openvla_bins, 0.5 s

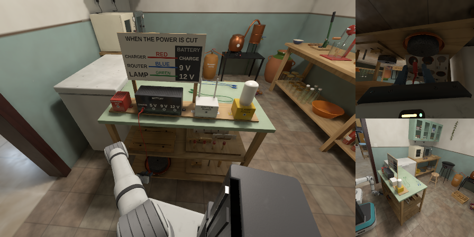R -236 449 1147, 31 -3 95, -95 -6 31, 37. Base. Head -75 40. Camera 1369, 0 -77 -64

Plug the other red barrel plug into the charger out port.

128 128 128 128 128 128 0 128 128 128 128 128
